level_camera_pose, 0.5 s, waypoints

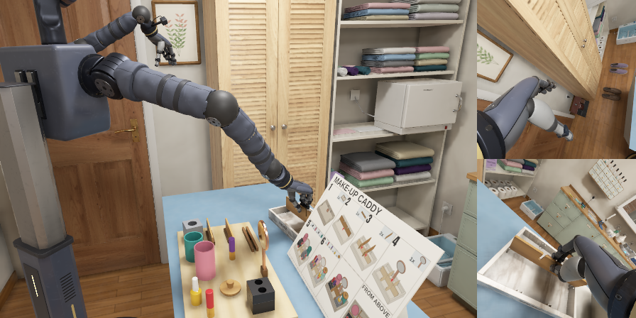R 212 555 1074, 14 99 2, 91 -13 39, 0, tips 16 41 123, 24 54 126, 7 54 125, -10 43 56, -22 42 51. L -330 55 1554, 0 100 0, -49 0 -87, 96, tips 15 12 123, 21 -106 124, 4 -106 125, -13 -107 122, -28 -104 102. Base. Camera 632, -1 32 95, 100 3 0
R553639519514599502591487539000t500500500i500500500m500500500r500500500l500500500 L417514638500600500451500413096t500500500i500500500m500500500r500500500l500500500 B500500500

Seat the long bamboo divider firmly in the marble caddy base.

R553642518513599505591486538000t505543472i494474486m497477484l501499501
